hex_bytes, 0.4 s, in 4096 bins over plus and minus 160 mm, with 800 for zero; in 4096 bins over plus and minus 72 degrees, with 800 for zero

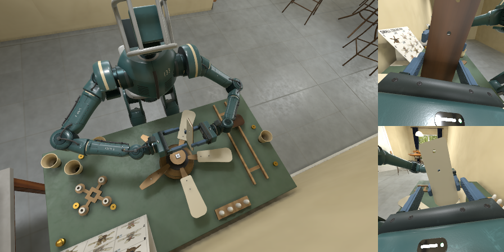R 44 773 305, 93 0 38, 36 -25 -90, 90. L 93 805 315, -93 1 -38, -36 26 90, 76. Base. Camera 1024, 10 90 43, 99 -11 0

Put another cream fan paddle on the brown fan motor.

8017FF9D180E8048002E980080080080080080066E800800800
